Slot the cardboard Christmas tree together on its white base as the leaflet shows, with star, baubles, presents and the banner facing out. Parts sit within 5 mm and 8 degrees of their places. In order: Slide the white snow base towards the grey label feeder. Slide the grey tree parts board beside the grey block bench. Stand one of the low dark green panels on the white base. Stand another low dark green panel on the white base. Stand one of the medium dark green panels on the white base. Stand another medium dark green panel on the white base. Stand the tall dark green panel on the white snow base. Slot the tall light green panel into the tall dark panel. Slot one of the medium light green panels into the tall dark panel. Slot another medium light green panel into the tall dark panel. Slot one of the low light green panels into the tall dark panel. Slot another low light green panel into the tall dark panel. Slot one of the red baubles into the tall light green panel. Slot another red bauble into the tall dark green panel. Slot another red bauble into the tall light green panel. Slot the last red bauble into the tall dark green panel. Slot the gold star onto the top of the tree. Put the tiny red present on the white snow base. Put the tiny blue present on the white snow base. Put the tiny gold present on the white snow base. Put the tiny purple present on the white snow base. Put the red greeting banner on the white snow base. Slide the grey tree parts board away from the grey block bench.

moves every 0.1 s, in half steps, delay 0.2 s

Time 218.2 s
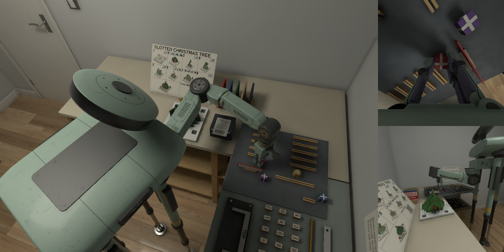C550 R565761408500600500416500446025e496696467

R500500500500500500492
hold
hold
hold
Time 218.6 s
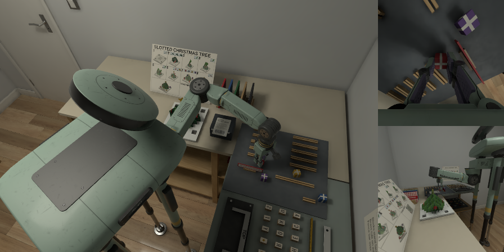C550 R565761408500600500416500446025e496696467

hold
R497484503500496500500
R489468507500492500500
R470454515500488500500
R449450525500484500500
R430450538500482500500
